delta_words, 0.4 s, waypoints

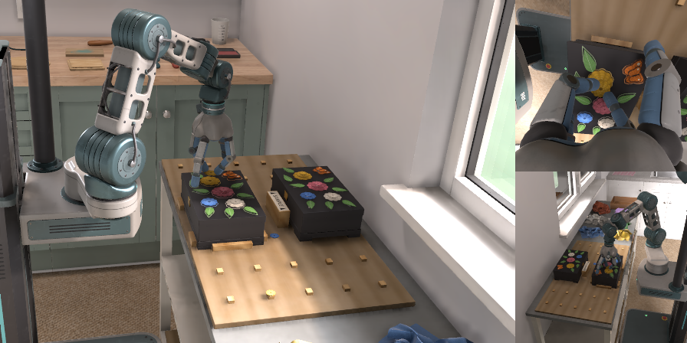R -74 697 1530, 1 100 0, 93 -1 -36, 16, tips 0 -17 156, 97 0 156, 0 18 156, -97 0 156. Base. Camera 837, 3 42 91, 100 -7 0

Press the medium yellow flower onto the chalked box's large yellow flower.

R right 0 tipaway 0 close 15t500504498i500500500m500492496r500500500 B500500500
